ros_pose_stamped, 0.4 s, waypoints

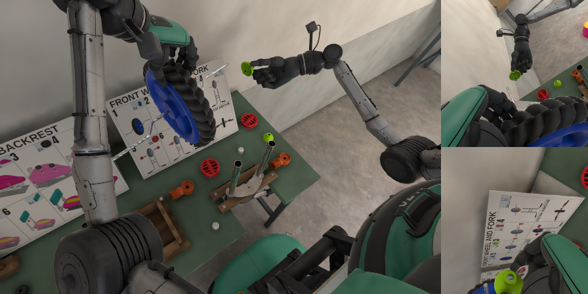R 566 -129 347, 31 93 19, 46 3 -89, 20, tips 16 21 124, 15 68 126, 7 44 66, -10 42 58, -22 40 53. L 526 122 464, 8 -2 -100, -14 99 -3, 44, tips 15 -17 125, 21 -76 126, 4 -76 126, -12 -76 122, -28 -71 109. Base. Camera 161 280 804, 42 -34 -84, -56 -83 5
right_pose: {position: {x: 0.5657, y: -0.1289, z: 0.3469}, orientation: {x: -0.636, y: -0.038, z: -0.285, w: 0.716}}
right_gripper: {position: 0.0199}
right_thumb: {thumb_x: 0.0159, thumb_y: 0.0210, thumb_z: 0.1245}
right_index: {index_x: 0.0155, index_y: 0.0678, index_z: 0.1255}
right_middle: {middle_x: 0.0065, middle_y: 0.0440, middle_z: 0.0657}
right_ring: {ring_x: -0.0099, ring_y: 0.0418, ring_z: 0.0583}
right_little: {little_x: -0.0218, little_y: 0.0405, little_z: 0.0529}
left_pose: {position: {x: 0.5257, y: 0.1218, z: 0.4636}, orientation: {x: -0.069, y: 0.997, z: -0.014, w: 0.041}}
left_gripper: {position: 0.0442}
left_thumb: {thumb_x: 0.0149, thumb_y: -0.0169, thumb_z: 0.1245}
left_index: {index_x: 0.0209, index_y: -0.0758, index_z: 0.1256}
left_middle: {middle_x: 0.0041, middle_y: -0.0762, middle_z: 0.1258}
left_ring: {ring_x: -0.0122, ring_y: -0.0756, ring_z: 0.1218}
left_little: {little_x: -0.0278, little_y: -0.0708, little_z: 0.1093}
base: {forward: 0.0000, left: 0.0000, turn_left: 0.000}

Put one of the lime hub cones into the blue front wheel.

right_pose: {position: {x: 0.5939, y: -0.0978, z: 0.3651}, orientation: {x: -0.636, y: -0.039, z: -0.288, w: 0.715}}
right_gripper: {position: 0.0054}
right_thumb: {thumb_x: 0.0161, thumb_y: 0.0278, thumb_z: 0.1234}
right_index: {index_x: 0.0161, index_y: 0.0611, index_z: 0.1236}
right_middle: {middle_x: 0.0066, middle_y: 0.0441, middle_z: 0.0662}
right_ring: {ring_x: -0.0100, ring_y: 0.0415, ring_z: 0.0581}
right_little: {little_x: -0.0215, little_y: 0.0406, little_z: 0.0528}
left_pose: {position: {x: 0.5249, y: 0.1217, z: 0.4658}, orientation: {x: -0.064, y: 0.997, z: -0.012, w: 0.045}}
left_gripper: {position: 0.0299}
left_thumb: {thumb_x: 0.0176, thumb_y: -0.0629, thumb_z: 0.1065}
left_index: {index_x: 0.0202, index_y: -0.0482, index_z: 0.1176}
left_middle: {middle_x: 0.0040, middle_y: -0.0609, middle_z: 0.1213}
left_ring: {ring_x: -0.0122, ring_y: -0.0682, ring_z: 0.1202}
left_little: {little_x: -0.0277, little_y: -0.0706, little_z: 0.1093}
base: {forward: 0.0001, left: -0.0001, turn_left: 0.000}
